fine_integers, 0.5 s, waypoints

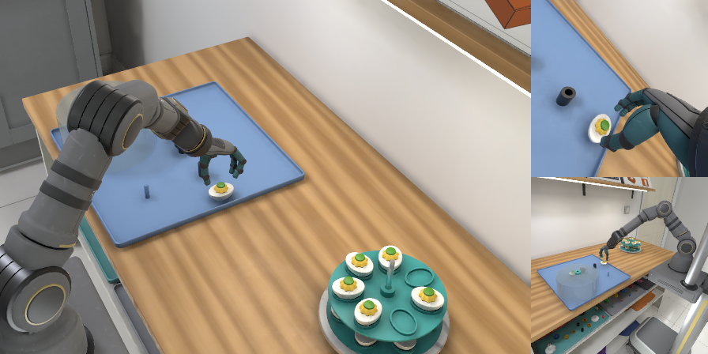R 507 278 66, 0 0 -100, 100 -2 0, 47, tips 12 9 105, 20 69 105, 5 69 106. Base. Camera 12 -768 1021, 38 67 -64, 87 -50 0
50664,27812,6584,-22410,-22000,-50,4717,1247,933,10495,2039,6877,10525,505,6943,10554,0,0,0

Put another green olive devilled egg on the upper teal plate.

50708,28010,6270,-22428,-22011,-8,5005,1251,688,10496,2038,7187,10525,504,7201,10555,2,82,1
